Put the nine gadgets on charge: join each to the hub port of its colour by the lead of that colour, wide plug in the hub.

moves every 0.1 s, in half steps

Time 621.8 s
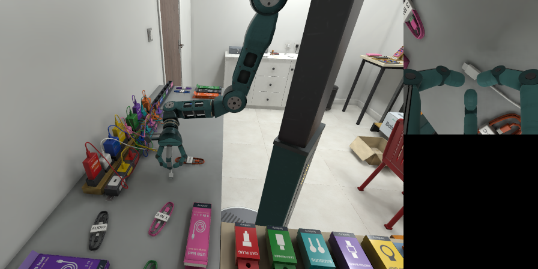C531 R471635409501587451498549587020t500482637i516509637m485509636e533575443

R500510500500498500500
R500520500500496500500
R500524500500496500500
R500522500500496500500
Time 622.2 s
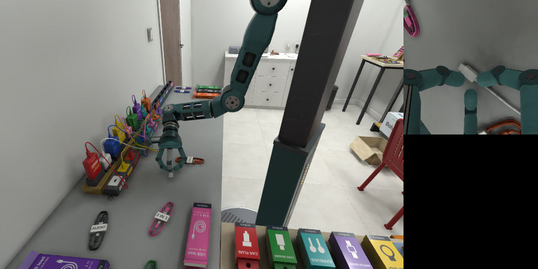C531 R471639409502587451496549587020t500482637i516509637m485509636e531575443

R500518500
R498514500
R498510500
R500508500
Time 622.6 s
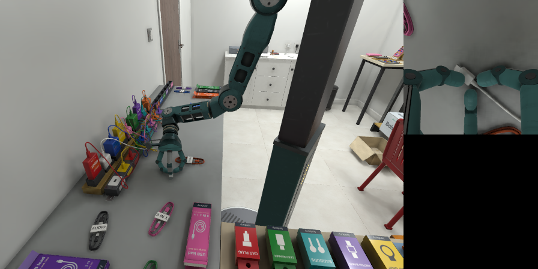C531 R471641409502587451495549587019t500482637i516509637m485509636e529574443

R500508500
R500508500t500503500i498499500m502499500
Rt500505500i496498500m504498500
R500510500t500505500
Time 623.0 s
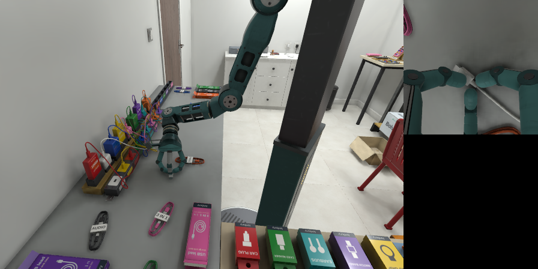C531 R471642409502587451495549587016t500484637i514508636m486508636e528574443

Rt500505500i496498500m504498501
R502508500500500498500t500504500i496498501m503498501
Rt500504500i496498501m503498501
Rt500505500i496498500m504498500
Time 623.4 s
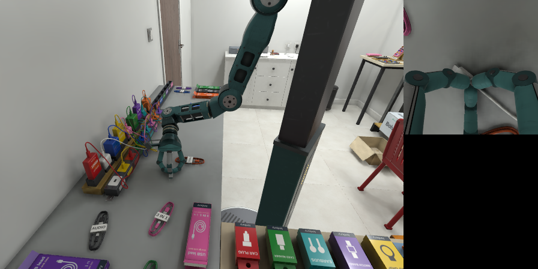C531 R470642409503587451495549587005t500490636i509505637m490506637e528574443

Ri495497500m499500500
Rt500504500i499500499
Rt500504501
Rt500500499i496498496m504497497
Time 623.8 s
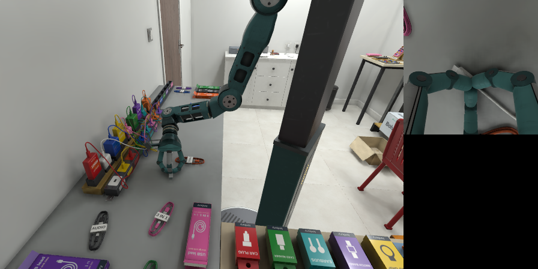C531 R470642409503587451495549587003t500494636i509505637m490506637e528574443

Rt500502498i493496495m508496495
Rt500503497i490494493m511494493
hold
hold
Rt500504498
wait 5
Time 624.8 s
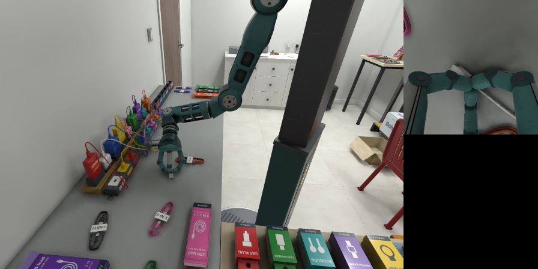C531 R470642409503587451495549587001t500494634i508505637m491505637e528574443

R502502498
R502496498
R502488498
R502480498
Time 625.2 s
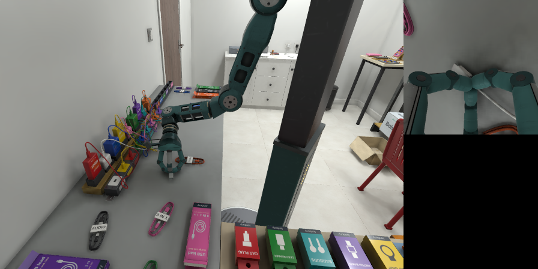C531 R471640409503587451496549587001t500494635i508505637m491505637e529575443

R502472500
R500470500
R500480500
hold
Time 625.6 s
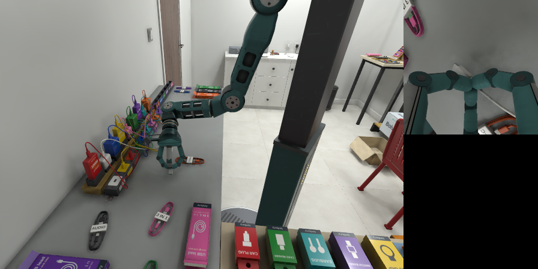C531 R471636409503587451496549587001t500494635i508505637m491505637e531575443

hold
hold
R498474498500498504500t500507495i486492488m514492489
R494446494504492508500t500509494i484491486m516491487
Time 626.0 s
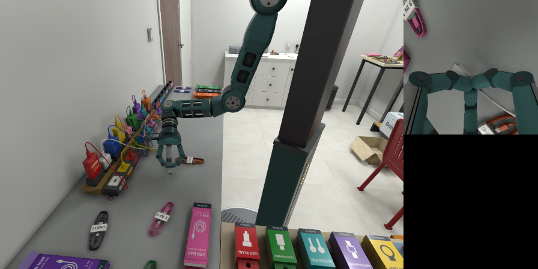C531 R470632408502587451494549587000t500494635i508505637m491505637e531575443

R483426481513476523500m516491486
R470426468524462539500i483490486
R460436458531454548500t500509493
R455452454535452550500i483490485
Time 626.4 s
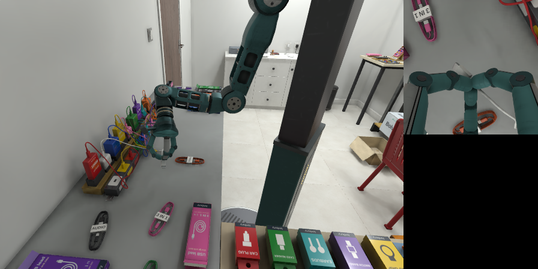C531 R464619402488593467460526588000t500494635i508505637m491505637e530575440

R453466451537452552500
R449474451537454554500
R445480455539456552500
R442484459543458552500
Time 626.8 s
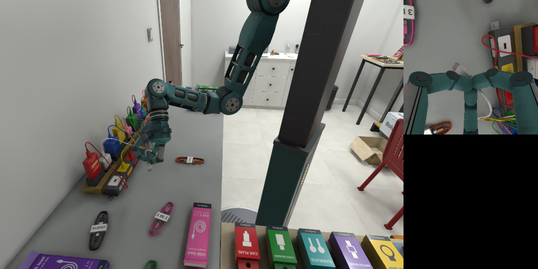C531 R452613393461591485432482571000t500494635i508505637m491505637e525573434

R440492465547460551500
R440498473549464551500
R439504483553466549500
R438508494555468545500
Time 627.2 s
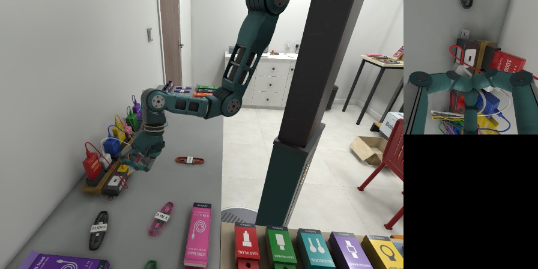C531 R439613389433574501431437537000t500494635i508505637m491505637e523572426

R430520504552472539500
R424534510544476532500
R437544514527486518500
R457544513
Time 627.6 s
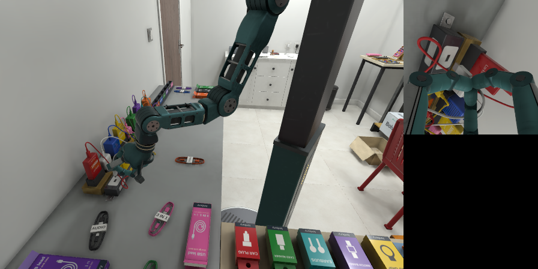C531 R426618390420559507441420510000t500494635i508505637m491505637e518569421

R480530509500502500500
hold
R500500502
hold
